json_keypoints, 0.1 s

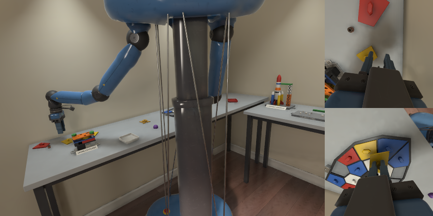R 490 -197 67, 0 0 -100, -98 18 0, 12. L 233 763 68, 0 0 -100, 99 13 0, 34. Base. Camera -840 186 445, 96 -7 -26, -9 -99 -8
{"right": {"points": [489.6, -197.4, 186.5, 505.2, -199.8, 66.5, 474.1, -194.1, 66.5]}, "left": {"points": [233.3, 763.5, 188.3, 259.9, 766.7, 68.3, 206.7, 759.7, 68.3]}, "base": [0.0, 0.0, 0.000]}

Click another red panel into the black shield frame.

{"right": {"points": [489.4, -196.7, 186.9, 499.4, -198.0, 66.9, 479.7, -194.5, 66.9]}, "left": {"points": [233.2, 764.3, 187.6, 259.7, 767.3, 67.6, 206.6, 760.4, 67.7]}, "base": [-19.7, 32.7, 0.002]}
